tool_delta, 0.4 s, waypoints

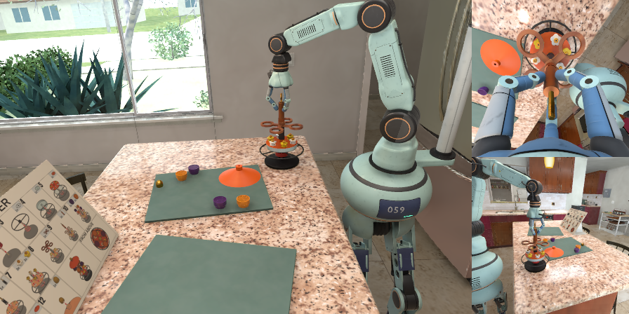R 158 425 1373, 0 100 1, 99 0 -12, 21, tips 0 -18 145, 17 8 146, -15 12 146. Base. Camera 1590, -3 42 91, 100 6 0

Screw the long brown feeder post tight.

R500500499500500500509t500495501i504503500m495501500
